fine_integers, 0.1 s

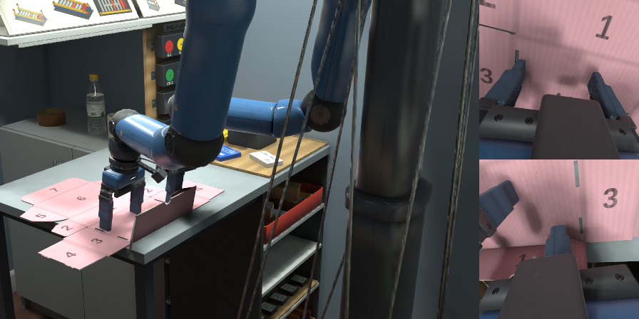R 430 -80 36, 7 14 -99, -1 -99 -14, 0. L 492 32 16, 14 1 -99, 4 -100 0, 94. Base. Camera -445 995 627, 51 -79 -33, -84 -54 2
42999,-8029,3574,-30017,182,-1046,0,49172,3185,1648,-31306,-683,-2236,9377,0,0,0

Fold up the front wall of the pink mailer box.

41842,-6919,3456,-30062,163,-449,0,48965,3436,534,-31317,-727,-2176,9400,-5,3,2
